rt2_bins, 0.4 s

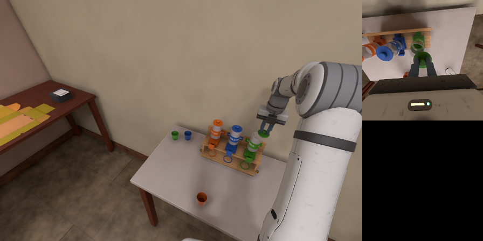R 622 -112 323, -1 0 -100, -27 -96 0, 18. Base. Camera 7 166 856, 75 14 -65, 19 -98 0

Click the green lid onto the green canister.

0 139 136 116 128 128 128 255 128 128 128
